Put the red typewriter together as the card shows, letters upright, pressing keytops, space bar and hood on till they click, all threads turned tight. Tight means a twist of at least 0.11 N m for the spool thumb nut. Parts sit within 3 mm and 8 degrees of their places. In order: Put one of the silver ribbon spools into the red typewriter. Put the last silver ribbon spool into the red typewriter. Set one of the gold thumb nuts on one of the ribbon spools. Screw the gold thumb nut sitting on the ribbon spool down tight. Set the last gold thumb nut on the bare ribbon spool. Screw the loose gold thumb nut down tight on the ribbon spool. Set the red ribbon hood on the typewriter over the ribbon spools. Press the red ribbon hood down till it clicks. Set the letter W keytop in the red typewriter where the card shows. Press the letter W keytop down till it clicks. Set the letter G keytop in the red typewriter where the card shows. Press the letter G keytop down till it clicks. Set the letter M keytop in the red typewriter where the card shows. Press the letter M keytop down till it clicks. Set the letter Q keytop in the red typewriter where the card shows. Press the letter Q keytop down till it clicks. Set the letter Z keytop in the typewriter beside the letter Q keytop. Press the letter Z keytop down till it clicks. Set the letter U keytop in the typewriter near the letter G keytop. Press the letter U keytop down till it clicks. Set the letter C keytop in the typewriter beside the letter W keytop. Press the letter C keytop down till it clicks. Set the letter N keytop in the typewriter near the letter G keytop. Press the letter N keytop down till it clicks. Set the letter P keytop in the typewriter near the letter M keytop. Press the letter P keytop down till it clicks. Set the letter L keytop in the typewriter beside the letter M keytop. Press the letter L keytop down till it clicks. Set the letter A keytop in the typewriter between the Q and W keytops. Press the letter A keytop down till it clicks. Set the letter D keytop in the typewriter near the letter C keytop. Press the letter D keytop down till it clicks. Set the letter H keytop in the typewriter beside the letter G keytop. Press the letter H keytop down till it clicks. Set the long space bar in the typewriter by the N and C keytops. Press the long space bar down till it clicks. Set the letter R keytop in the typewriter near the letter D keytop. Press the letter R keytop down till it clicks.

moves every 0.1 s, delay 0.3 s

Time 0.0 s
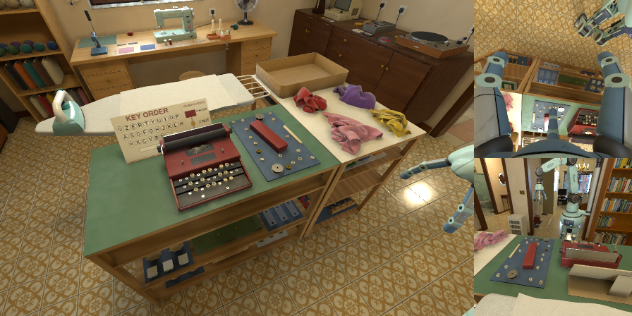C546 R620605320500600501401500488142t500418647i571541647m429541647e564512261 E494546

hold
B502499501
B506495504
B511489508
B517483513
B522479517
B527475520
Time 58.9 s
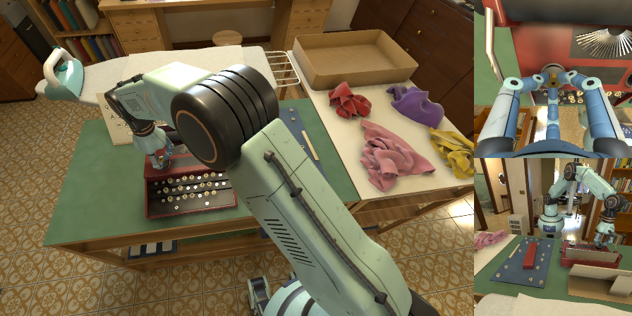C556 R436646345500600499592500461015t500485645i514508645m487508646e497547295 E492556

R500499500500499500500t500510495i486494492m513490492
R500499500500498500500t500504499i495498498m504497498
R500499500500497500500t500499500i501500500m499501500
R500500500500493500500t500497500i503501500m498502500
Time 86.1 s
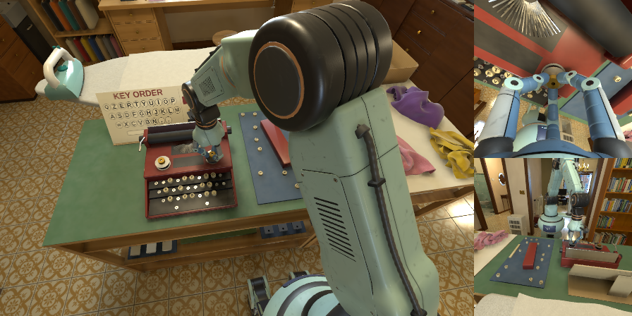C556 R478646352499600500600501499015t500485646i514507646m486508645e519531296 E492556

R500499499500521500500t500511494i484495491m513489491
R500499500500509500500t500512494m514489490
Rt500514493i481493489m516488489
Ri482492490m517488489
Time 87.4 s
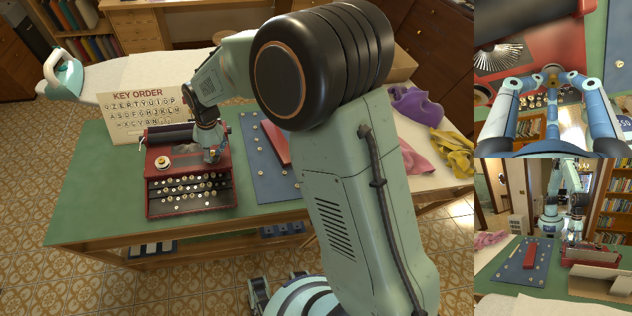C556 R478646352499600500581501441020t500482646i516510646m483508646e519531296 E492556

R500500500499443500500m499501500
R501500500499441500500
R501500500500442500500t500499501i502500501m500501501
R500500500500443500500m500501501
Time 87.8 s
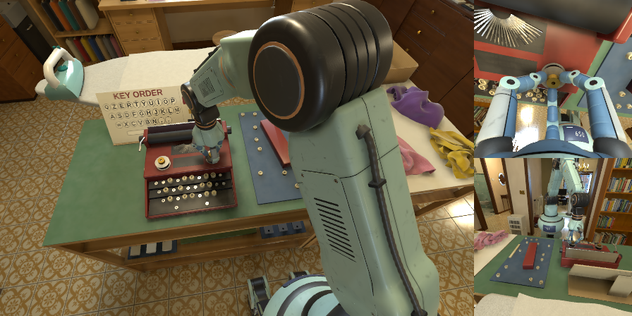C556 R478646352500600500600500507026t500479646i518511646m481509646e519531296 E492556

R500500500500443500500t500499500
R500500500500443500500
R500501500500443500500
R500501500499443500500
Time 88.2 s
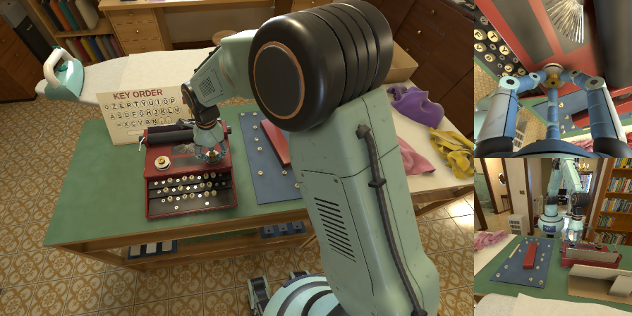C556 R478646352500600500558500582028t500478647i519511647m481511647e519531296 E492556

R500500500499442500500
R500501500500441500500
R500501500500442500500
R500500499500442500500
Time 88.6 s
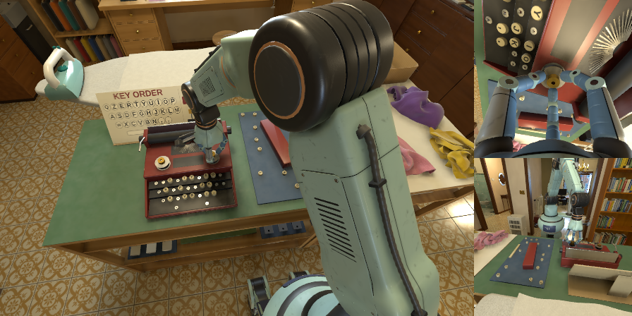C556 R478646352500600500475500597028t500478646i519511647m481511647e519531296 E492556

R500501500500441500500
R500501500500441500500
R500500500500443500500m500501500
R500500500500443500500i501500500
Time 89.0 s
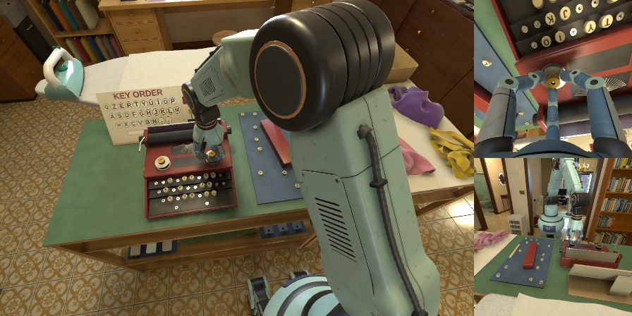C556 R478646352499600500409499541028t500478646i519511647m481510647e519531296 E492556

R500501500500443500500
R500501500500442500500
R500500499500442499500
R500500499500442500500
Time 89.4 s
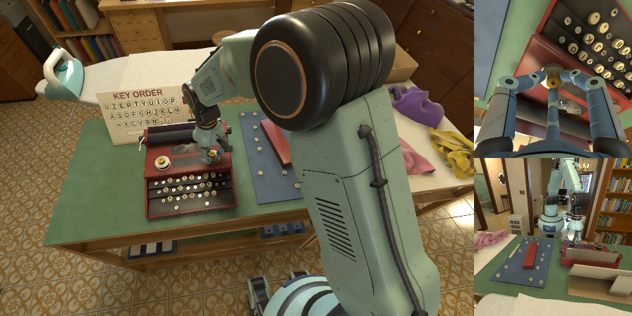C556 R478646352499600500410499457028t500478646i519511647m481511647e519531296 E492556

R500500500500442500500m499500500
R500500500501443500500
R500500500500442500500
R500500500500455500500
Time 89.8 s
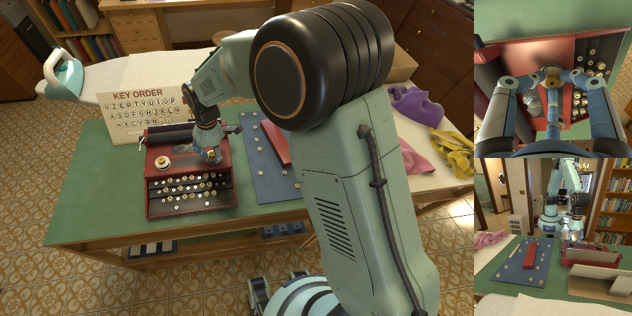C556 R478646351500600500476500403028t500478646i519511647m481511646e519531296 E492556

R500501500500479500500
hold
R500500500
Rm500501500
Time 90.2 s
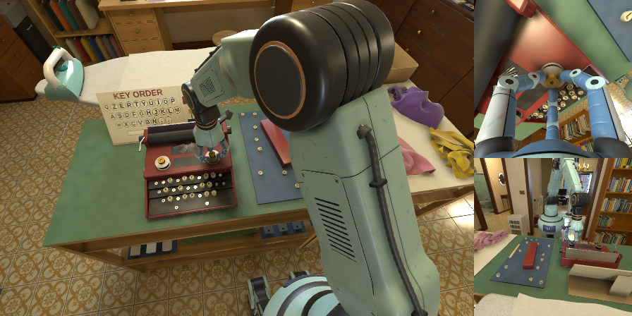C556 R478646351500600500537500407029t500478646i519511646m480511646e519531296 E492556

Rt500504500i496498500m504498500
R500501501500502500500
R499501502500503500500t500504500i496498500m504498500
R499501501500504500500t500504500i496498500m504498500
R500501500500510500500t500505498i493496497m507496497
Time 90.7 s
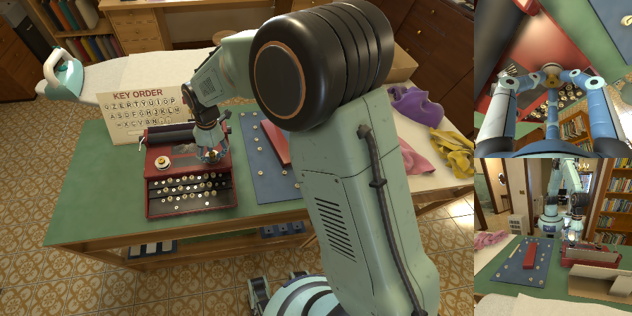C556 R478646351500600500536500407023t500481646i517510646m483510646e519531296 E492556

R500500500500519500500t500510495i486492492m514492492
R500500500500531500500t500515492i481489488m519489488
R500500500500544500500i482490489m518489489
R500499500500551500500t500513493m517490489
